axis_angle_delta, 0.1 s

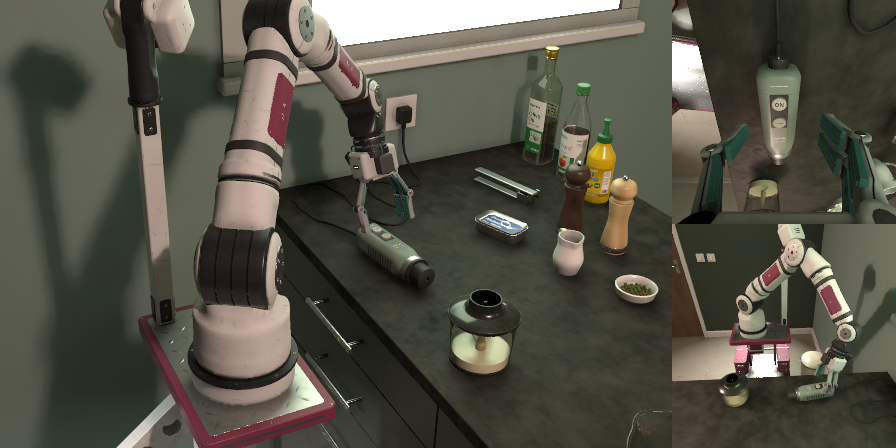R 653 315 91, 10 -31 -95, 99 15 6, 87. Camera -155 -1077 960, 39 78 -48, 90 -44 2

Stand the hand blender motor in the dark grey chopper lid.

position: -0.6 -0.6 -0.6; rotation: -0.91 0.37 -0.15 6.5
